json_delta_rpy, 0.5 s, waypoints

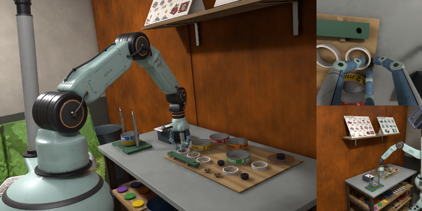R 535 220 24, 0 0 -100, 42 91 0, 22, tips 0 -19 146, 16 9 147, -16 9 147. Base. Camera -178 -878 498, 48 86 -19, 85 -50 -12

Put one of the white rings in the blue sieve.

{"arm": {"position": {"x": -0.5, "y": 0.2, "z": 0.0}, "rotation": {"roll": 0.0, "pitch": -0.1, "yaw": 0.0}, "grip": 0.07, "thumb": {"thumb_x": 0.0, "thumb_y": 6.7, "thumb_z": 0.0}, "index": {"index_x": -6.4, "index_y": -3.8, "index_z": -0.4}, "middle": {"middle_x": 6.4, "middle_y": -3.8, "middle_z": -0.4}}, "base": {"forward": -0.3, "left": 0.1, "turn_left": 0.0}}
